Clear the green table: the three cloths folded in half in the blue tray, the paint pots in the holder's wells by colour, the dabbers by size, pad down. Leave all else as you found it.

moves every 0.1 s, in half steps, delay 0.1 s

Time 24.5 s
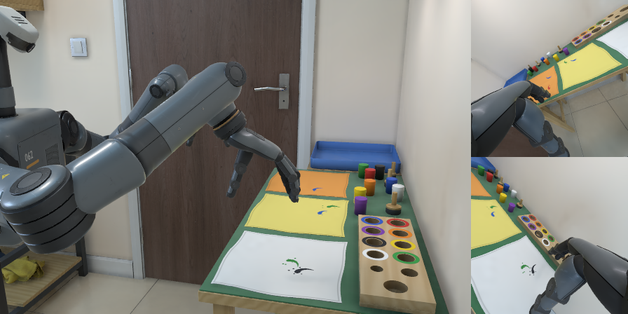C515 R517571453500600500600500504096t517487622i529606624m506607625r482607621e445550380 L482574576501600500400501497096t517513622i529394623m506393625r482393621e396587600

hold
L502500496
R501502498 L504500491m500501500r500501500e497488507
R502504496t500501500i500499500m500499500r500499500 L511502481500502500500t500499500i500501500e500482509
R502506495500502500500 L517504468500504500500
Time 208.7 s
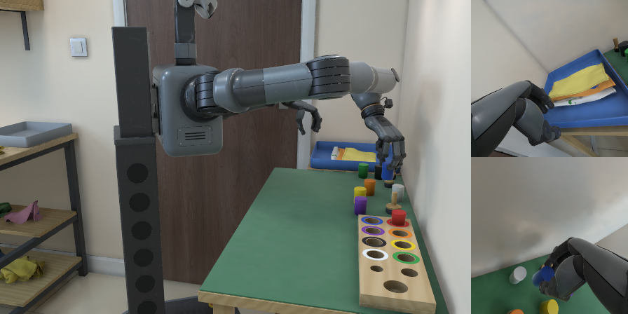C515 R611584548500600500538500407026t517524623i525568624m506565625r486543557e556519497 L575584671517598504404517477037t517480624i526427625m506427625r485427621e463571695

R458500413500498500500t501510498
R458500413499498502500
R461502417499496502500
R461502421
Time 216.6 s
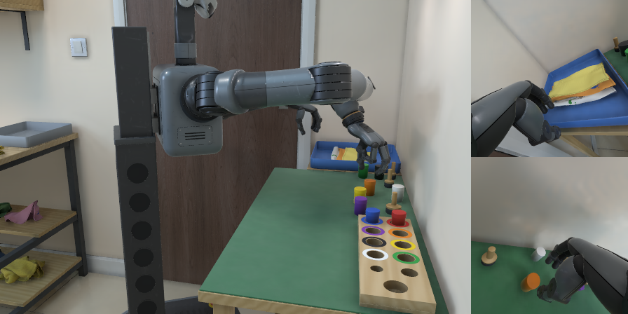C515 R603591562500600500564500424046t517516624i526578625m506578624r487540566e558523499 L575584672517598504404517477037t517480624i526427625m506427625r485427621e463571695

R503500512
hold
hold
hold
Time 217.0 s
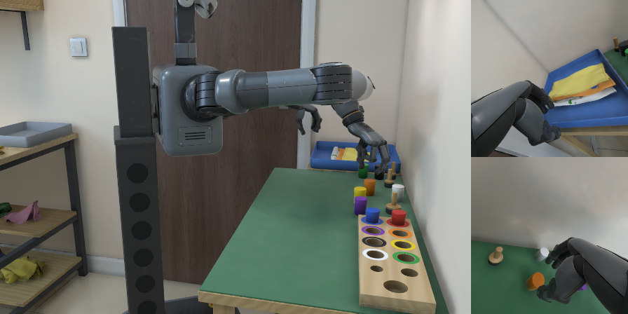C515 R604591565500600500565500424046t517516624i526578625m506578624r487540566e559523502 L575584672517598504404517477037t517480624i526427625m506427625r485427621e463571695

R501504498
R501510498
R499518497
R499524497
R499528497
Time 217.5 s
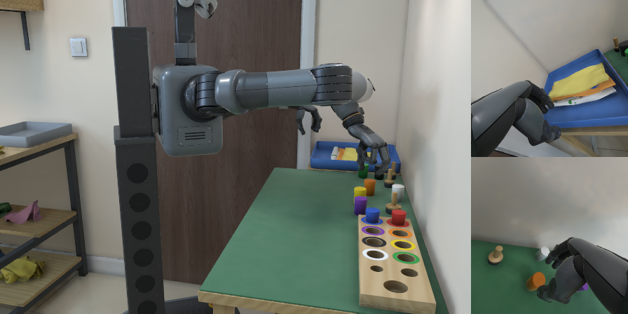C515 R604593564500600500565500424046t517516624i526578625m506578624r487540566e559524502 L575584671517598504404517477037t517480624i526427625m506427625r485427621e463571695

R499528497
R500524500
R500520500
R500516500
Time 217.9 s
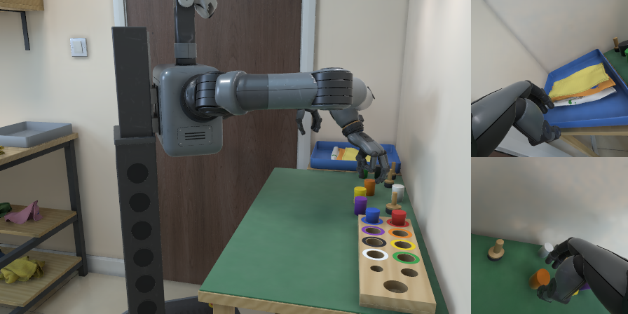C515 R604599564500600500565500424046t517516624i526578625m506578624r487540566e559526502 L575584671517598504404517477037t517480624i526427625m506427625r485427621e463571695

R500512500
R500508500
R500504500
hold
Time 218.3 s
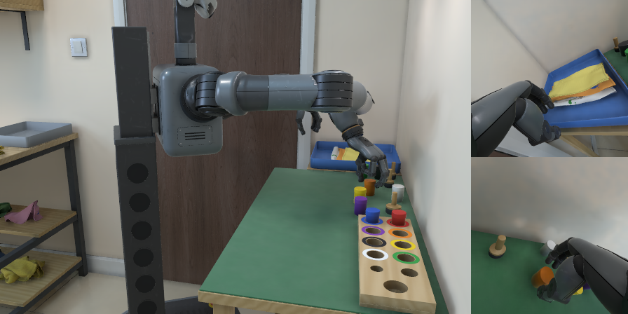C515 R604602564500600500565500424046t517516624i526578625m506578624r487540566e559528503 L575584671517598504404517477037t517480624i526427625m506427625r485427621e463571695

Rt500503500i500497500m500497500
Ri500498500m500499500
Rt500508499i500496500m500497500r500500498
Rt500501500i500499500m500499500r500500501
Rt500504499i500497499m500497499r500500499
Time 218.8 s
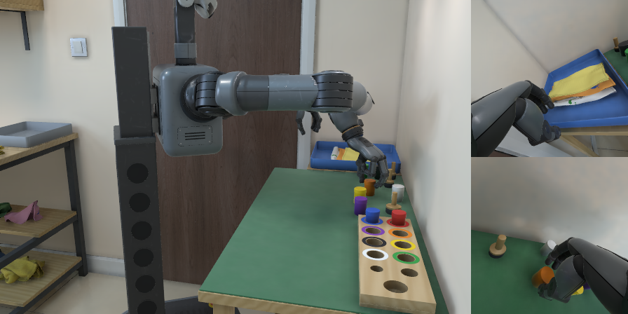C515 R604602564500600500565500424038t517521624i526575625m506576624r487540566e559528503 L575584671517598504404517477037t517480624i526427625m506427625r485427621e463571695

Rt501508499i500495499m500495499r500500497
Rt501510498i500495499m500495499r500500497
Rt500499501i500500501m500500501r500500502
Ri500502501m500497501
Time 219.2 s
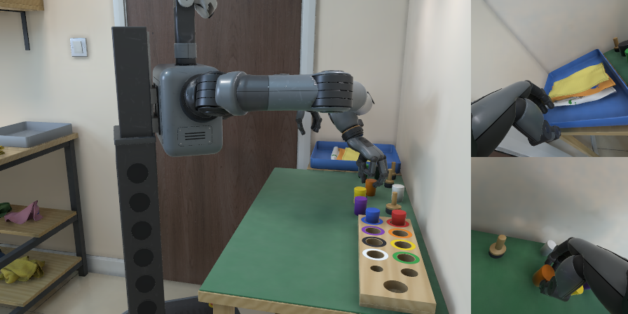C515 R604602564500600500565500424029t517526623i526571624m506571623r487540564e559528503 L575584671517598504404517477037t517480624i526427625m506427625r485427621e463571695

hold
Rt500498500m500495500
Rm500495500
Rm500495500
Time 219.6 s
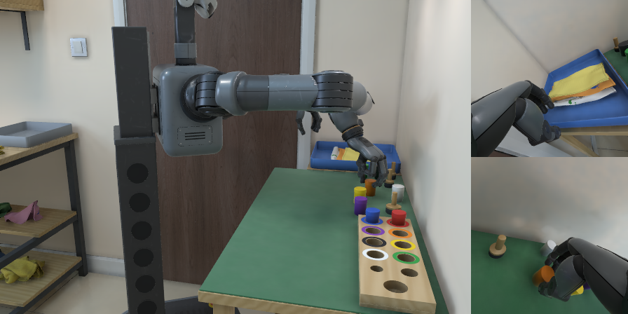C515 R604602564500600500565500424032t517522624i526573625m506568624r487540567e559528503 L575584671517598504404517477037t517480624i526427625m506427625r485427621e463571695

Rm500495500
Rm500495500
Rt500504499i500498499m500499499
Rt500508499i500496499m500499499r500500497
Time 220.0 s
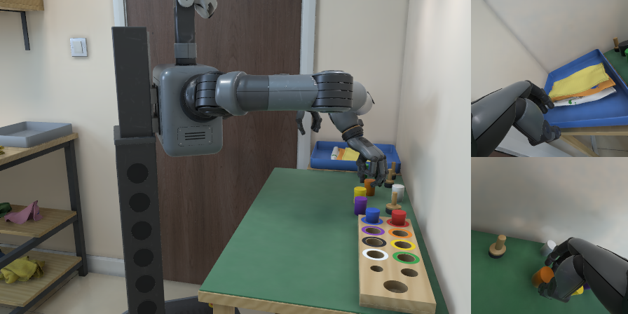C515 R604602564500600500565500424031t517521624i526573625m506563625r487540567e559528503 L575584671517598504404517477037t517480624i526427625m506427625r485427621e463571695

Rt500507499i500497500m500500499
Rt500504499m500498499r500500497
Ri500499500m500496499r500500497
Rt500504499i500498499m500495498r500500497
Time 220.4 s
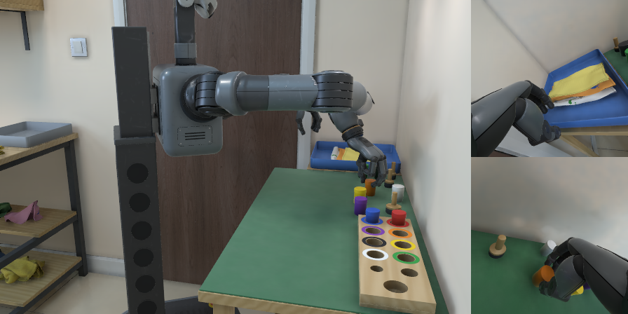C515 R604602564500600500565500424027t517524623i526570625m506565625r487540564e559528503 L575584671517598504404517477037t517480624i526427625m506427625r485427621e463571695

Rt500505499r500500497
Rt500506500r500501497
Rt500507499
Ri500499500r500501498
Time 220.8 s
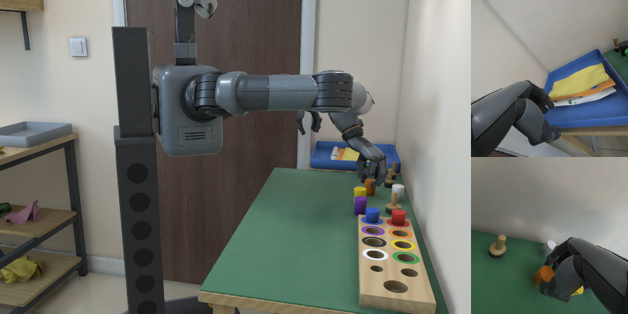C515 R604602564500600500565500424027t517524623i526569624m506564624r487541560e559528503 L575584671517598504404517477037t517480624i526427625m506427625r485427621e463571695

Ri500498500m500495499r500501498
hold
hold
R500494500
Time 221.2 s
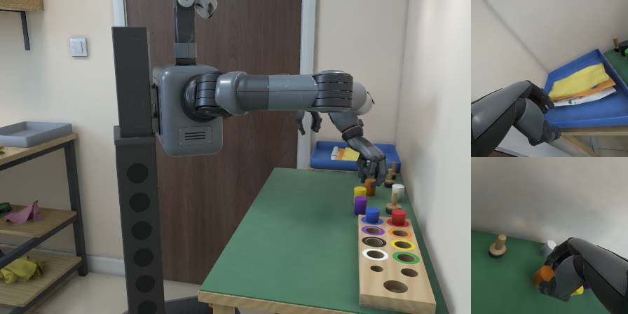C515 R604602564500600500565500424026t517524623i526569624m506564625r487542558e559528503 L575584671517598504404517477037t517480624i526427625m506427625r485427621e463571695

R500488500
R498478499
R498468499
R500458500
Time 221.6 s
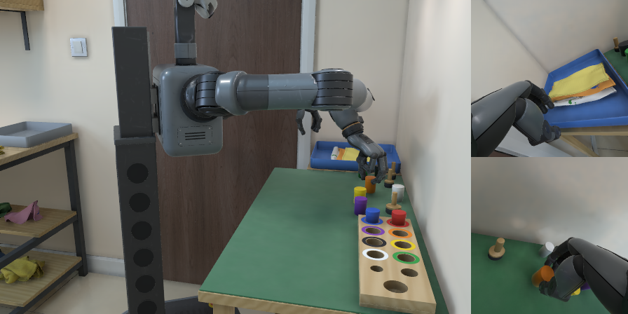C515 R604599564500600500565500424026t517524623i526569624m506564625r487542557e559527502 L575584671517598504404517477037t517480624i526427625m506427625r485427621e463571695

R498450499
R498440490
R498440475500502500500
R498460446500506500500
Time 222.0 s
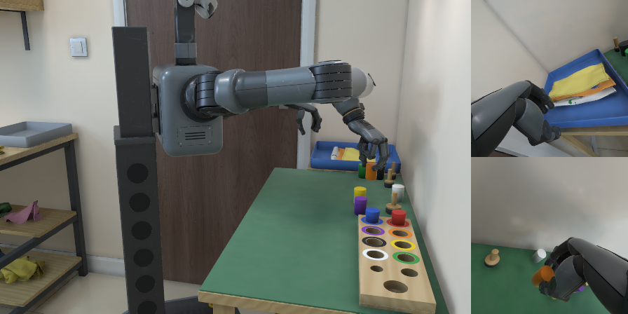C515 R604587562500600500565500424026t517524623i526569624m506564625r487542557e558522500 L575584672517598504404517477037t517480624i526427625m506427625r485427621e463571695

R494486421500510500500
R493500407500512500500
R494502405500512500500
R493502407499512502500t500507499m500494498r500501499
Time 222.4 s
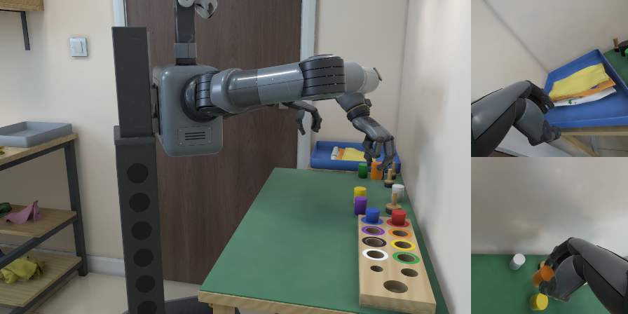C515 R603584545501600500559500419026t517524623i526569624m506564625r487542557e551519488 L575584671517598504404517477037t517480624i526427625m506427625r485427621e463571695

R492502409499512502500t500509498m500493497
R492500409500512500500t500507499m500494498
R493500407500512500500t500506499
R493500407500512500500m500495498
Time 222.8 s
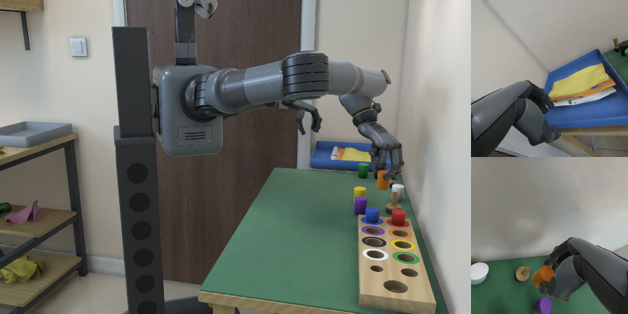C515 R601584525500600500552500414026t517524623i526569624m506564625r486543557e540516476 L575584671517598504404517477037t517480624i526427625m506427625r485427621e463571695

R493502407500512500500
R492500409497512501500t500507499i500499500
R492500415497510501500
R495500423500510500500
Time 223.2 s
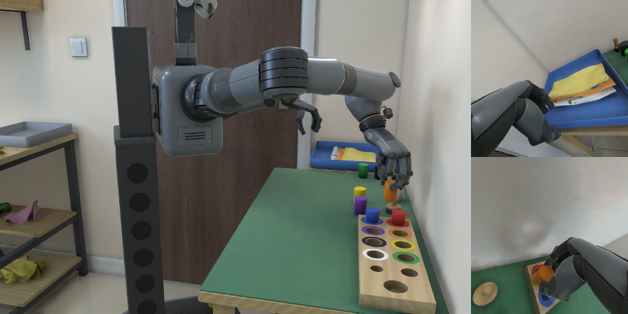C515 R600585505500600500544500410026t517524624i526569624m506564625r486543557e528514467 L575584671517598504404517477037t517480624i526427625m506427625r485427621e463571695

R495502428500510500500
R495500432500508500500
R496502439500506500500
R495510452498506499500
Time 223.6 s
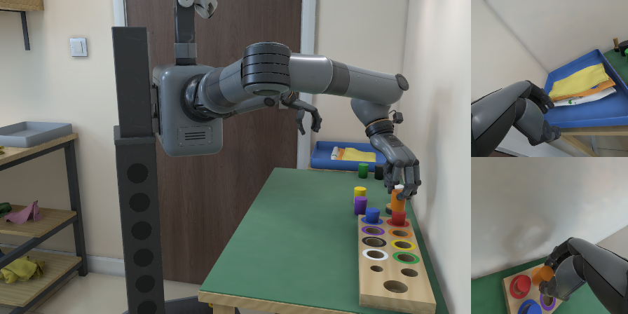C515 R599585490500600500538500408026t517524624i526569624m506564625r486543557e519512463 L575584671517598504404517477037t517480624i526427625m506427625r485427621e463571695

R497518463498506499500
R500526476
R500530489
R499528497
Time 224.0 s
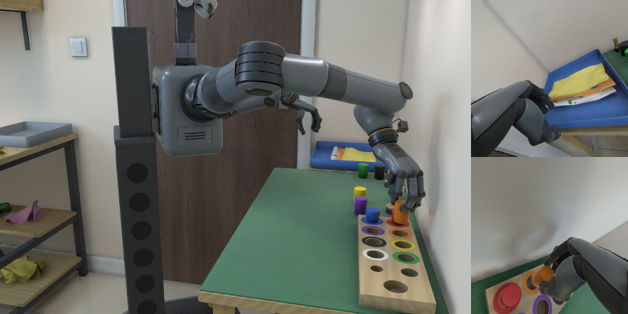C515 R598589483500600500535500406026t517524624i526569624m506564625r486543557e517512462 L575584671517598504404517477037t517480624i526427625m506427625r485427621e463571695

R498522499
R500514500
R500508500
hold
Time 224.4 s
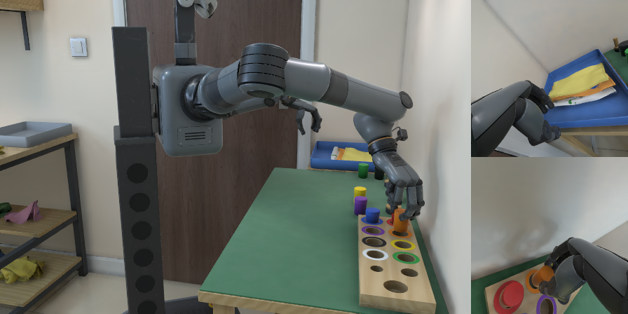C515 R598594482500600500535500406026t517524624i526569624m506564625r486543557e518513462 L575584671517598504404517477037t517480624i526427625m506427625r485427621e463571695

R500500500
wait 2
R500502500
R502504501
hold
R500502500
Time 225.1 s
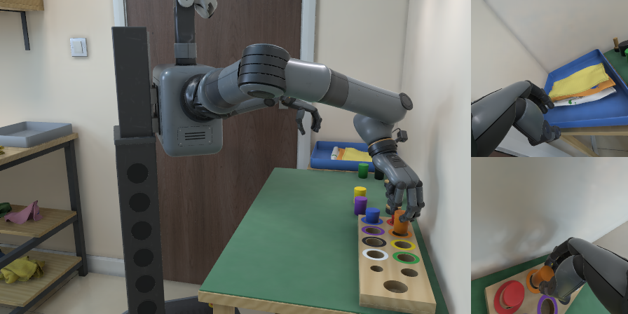C515 R598595482500600499535500406026t517524624i526569624m506564625r486543557e518513463 L575584671517598504404517477037t517480624i526427625m506427625r485427621e463571695

R500504500
hold
R500504500
R500504500
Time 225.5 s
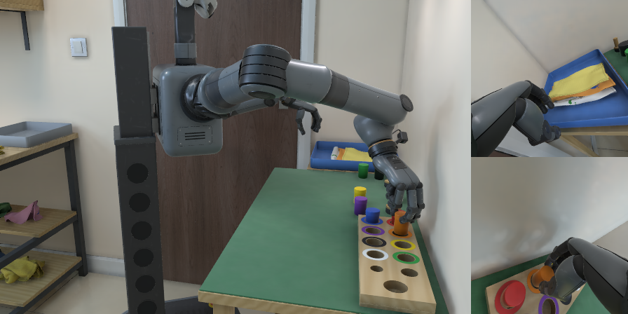C515 R598595482500600499535500406026t517524624i526569624m506564625r486543557e519513463 L575584671517598504404517477037t517480624i526427625m506427625r485427621e463571695

R500504500
R498506499
R498508499
R500508500
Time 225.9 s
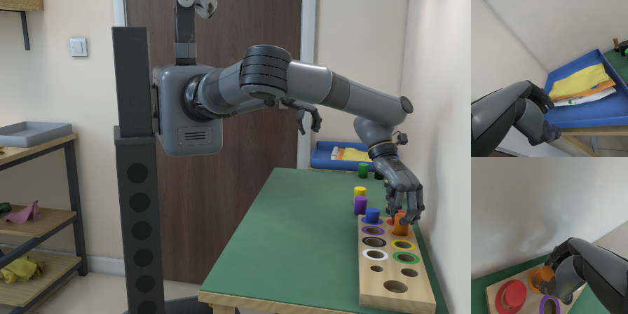C515 R598596482500600500535500406026t517524624i526569624m506564625r486543557e519514463 L575584671517598504404517477037t517480624i526427625m506427625r485427621e463571695

R500510500
R500510500
R500508500
R500506500
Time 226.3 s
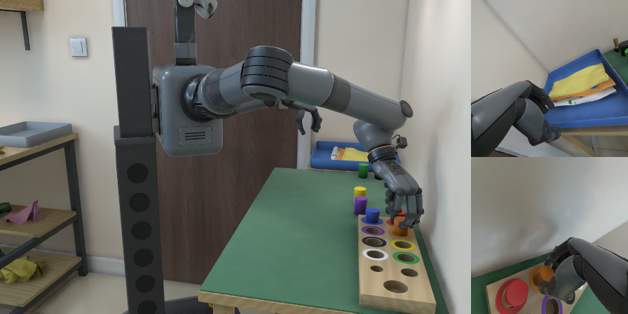C515 R598598482500600499535500406026t517524624i526569624m506564625r486543557e520514463 L575584671517598504404517477037t517480624i526427625m506427625r485427621e463571695

R500504500
R500504500
hold
hold
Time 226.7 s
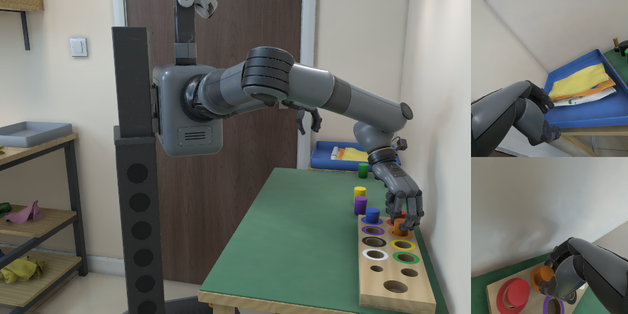C515 R598600482500600500535500406026t517524624i526569624m506564625r486543557e520515463 L575584671517598504404517477037t517480624i526427625m506427625r485427621e463571695

hold
Rt500503500i500499500m500497499
Rt500501500i500499500m500499500
Rt500499500i500501500m500501500
Rt500499500i500502500m500502500
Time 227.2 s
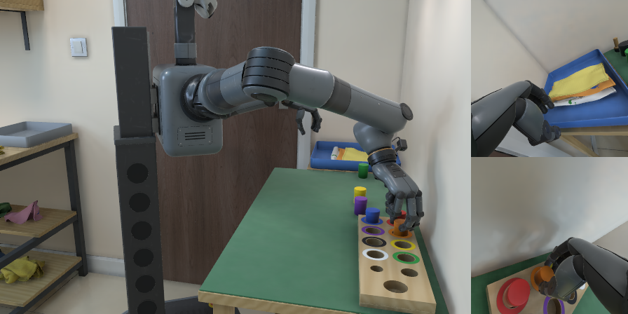C515 R598600482500600500535500406027t517523624i526569624m506564625r486543557e520515463 L575584671517598504404517477037t517480624i526427625m506427625r485427621e463571695

Rt500498500i500503500m500503500
Rt500497500i500504500m500503500
Rt500492499i501509500m500512499r500499504
Rt500494499i501507500r500499505
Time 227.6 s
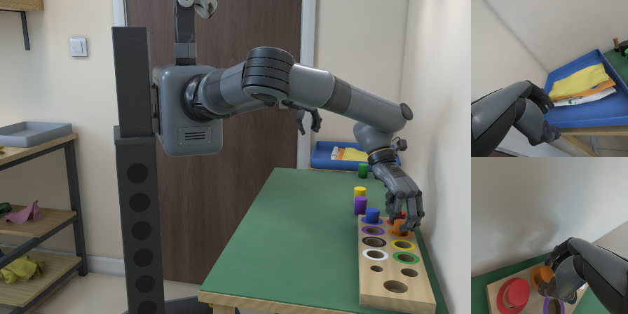C515 R598600482500600500535500406034t517520624i526573624m506568625r486543557e520515463 L575584671517598504404517477037t517480624i526427625m506427625r485427621e463571695

Rt500497500i500503500m500508500r500499505
Rr500499505
Rr500499505
Rr500499504
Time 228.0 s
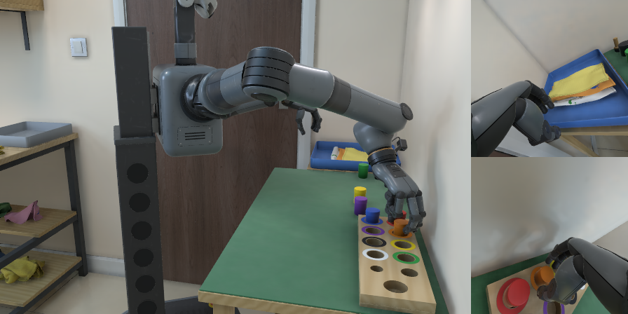C515 R598600482500600500535500406046t517515624i526578624m506578625r487541563e520515463 L575584671517598504404517477037t517480624i526427625m506427625r485427621e463571695

hold
hold
R499494502
R499486502
R500474500
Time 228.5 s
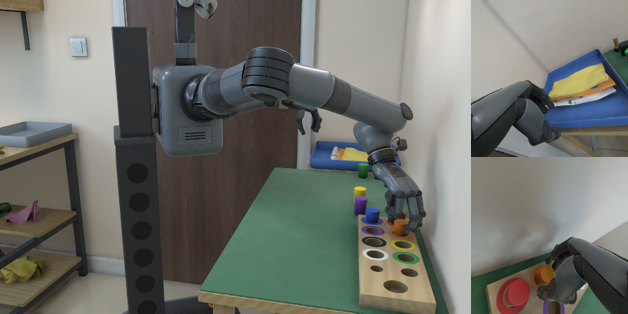C515 R598600482500600499535500406046t517516624i526578624m506578625r487540566e520515463 L575584671517598504404517477037t517480624i526427625m506427625r485427621e463571695

R499464502
R495458511502498501500
R493458525502496501500
R486474551500494500500
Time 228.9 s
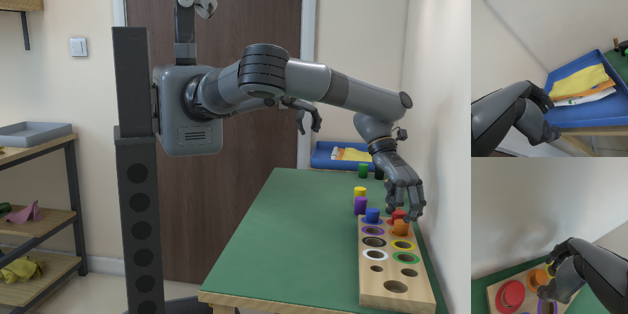C515 R598593484500600500536500407046t517516624i526578624m506578625r487540566e518513462 L575584671517598504404517477037t517480624i526427625m506427625r485427621e463571695

R483494573500492500500
R480504585500490500500
R479506587500490500500e535502515
R479506582500492500500
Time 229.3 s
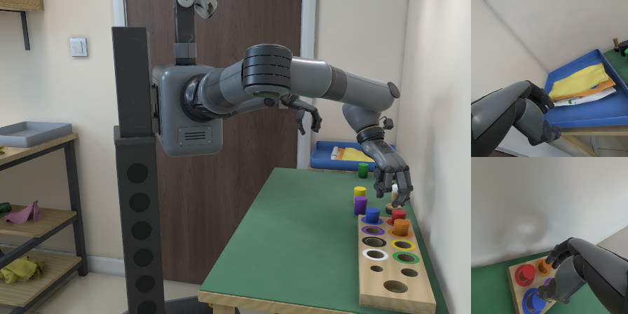C515 R594590498500600500541500409046t517516624i526578624m506578625r487540566e521513464 L575584671517598504404517477037t517480624i526427625m506427625r485427621e463571695

R482502575500492500500
R482504564500492500500
R485504559500492500500
R487504549
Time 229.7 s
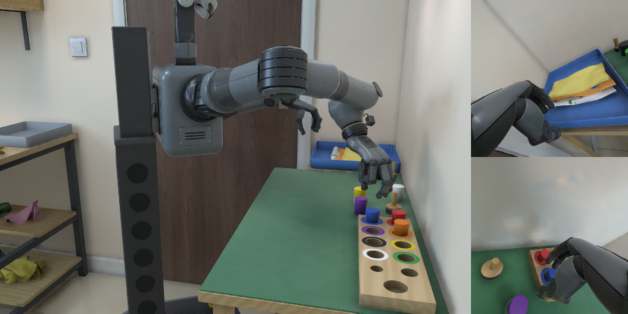C515 R591590512500600500546500411046t517516624i526578624m506578625r487540566e529514468 L575584672517598504404517477037t517480624i526427625m506427625r485427621e463571695

R489502543502496501500
R492502533502496501500
R493502525500496500500
R494500517
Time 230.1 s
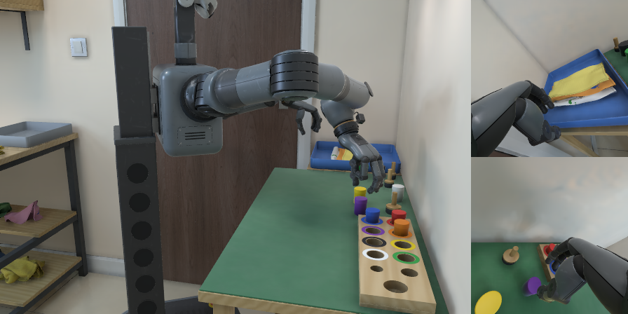C515 R588591524500600500550500413046t517516624i526578624m506578625r487540566e534516471 L575584672517598504404517477037t517480624i526427625m506427625r485427621e463571695

R497500512
hold
hold
hold
